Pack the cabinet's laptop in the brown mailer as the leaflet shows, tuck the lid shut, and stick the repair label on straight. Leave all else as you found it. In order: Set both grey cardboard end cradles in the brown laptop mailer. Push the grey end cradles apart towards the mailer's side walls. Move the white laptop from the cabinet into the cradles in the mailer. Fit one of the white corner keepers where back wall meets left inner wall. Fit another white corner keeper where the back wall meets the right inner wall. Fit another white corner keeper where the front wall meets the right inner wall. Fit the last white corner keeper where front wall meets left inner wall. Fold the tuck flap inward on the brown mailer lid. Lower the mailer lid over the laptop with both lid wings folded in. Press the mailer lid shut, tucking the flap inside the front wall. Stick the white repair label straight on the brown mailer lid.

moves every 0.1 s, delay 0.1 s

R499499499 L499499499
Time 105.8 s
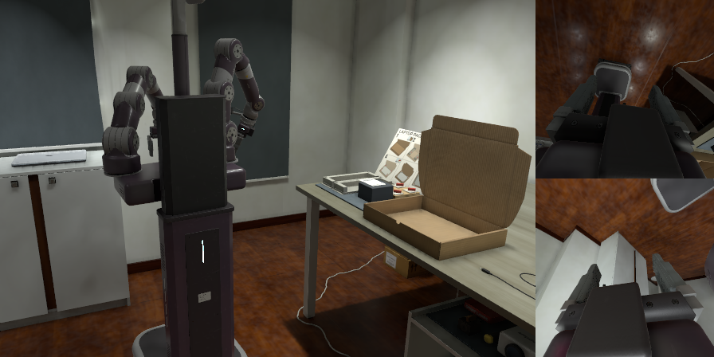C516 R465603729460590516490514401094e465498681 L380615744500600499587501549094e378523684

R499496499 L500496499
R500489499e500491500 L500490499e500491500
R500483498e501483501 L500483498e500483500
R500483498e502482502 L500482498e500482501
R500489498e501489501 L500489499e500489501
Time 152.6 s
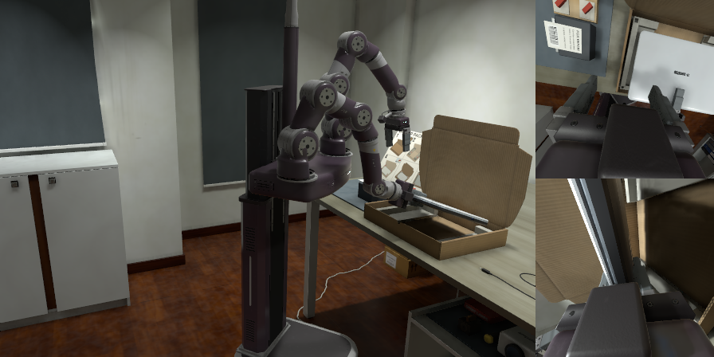C516 R648631644587532537472595484030e574548609 L636594693512599506541500409094e579491673

hold
R498494500502499496500
hold
hold
hold
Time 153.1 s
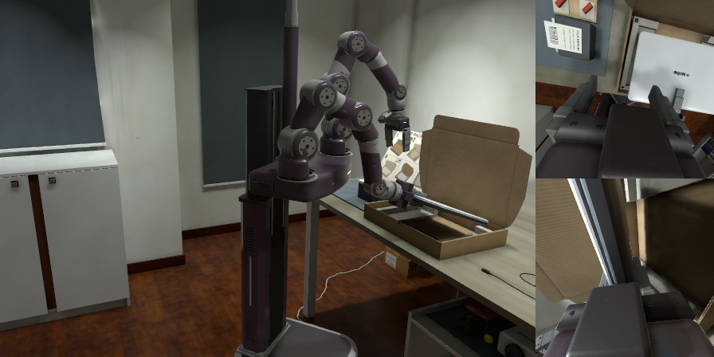C516 R648631643587533537471594484030e574548609 L636594693512599506541500409094e579491673

hold
R500494500
R500493500
hold
hold
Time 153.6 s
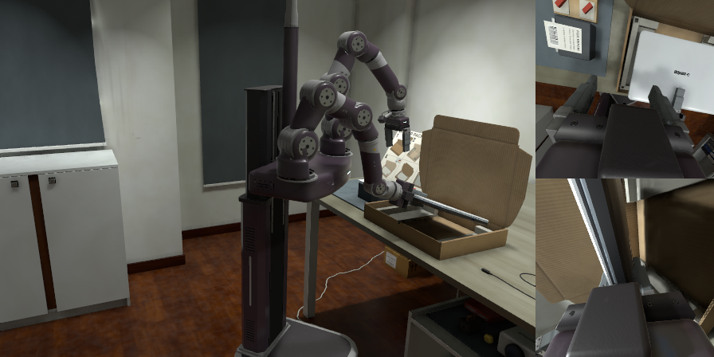C516 R649631644587533536471594484030e574548609 L636594693512599506541500409094e579491673

hold
hold
R499499501
R500505502501501496500
R500509503501501496500
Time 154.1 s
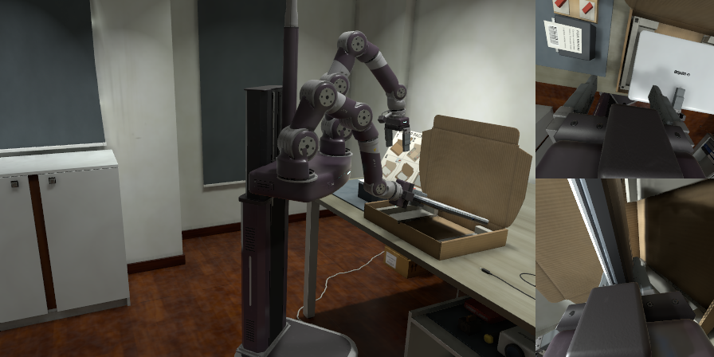C516 R649632644587532536472595484030e574549609 L636594693512599506541500409094e579491673

R500507503
R499502504
R499499504
R500500502503500497500
R502504499505499498500
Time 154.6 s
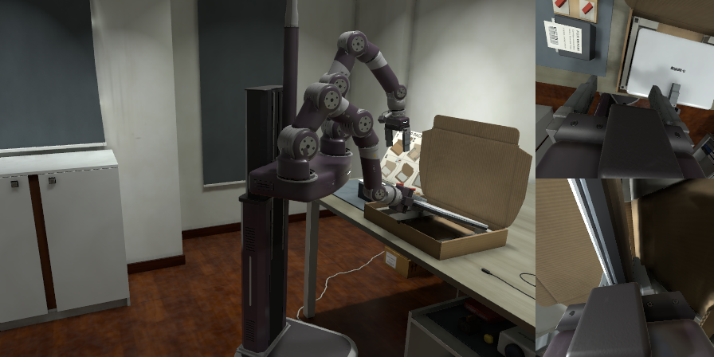C516 R650637646588533535471594483030e576554612 L636594693512599506541500409094e579491673

R503506497504500497500
R502507499503501496500
R501507500
R501506500501500496509
R499501499501500496500
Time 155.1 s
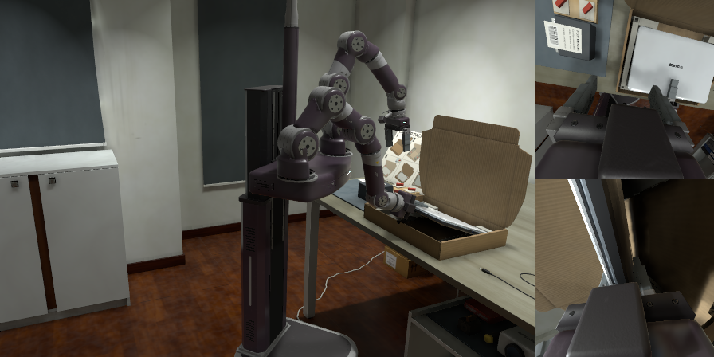C516 R652644646587533537470594487030e578560612 L637594693512599506541500409094e579491673

R498503499499500503517
R499500500497500509500
R500494500496500511517
R500494500495499513500
R498494499495499513517
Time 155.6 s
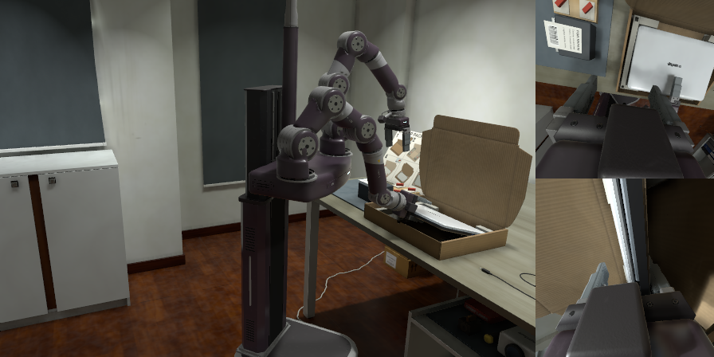C516 R653644646585540536463592485067e579558612 L636594693512599506541500409094e579491673

R498494499495499513500
R498493499495499514508
R496494498495499514500
R495496497495499514500
R492500496495500515500
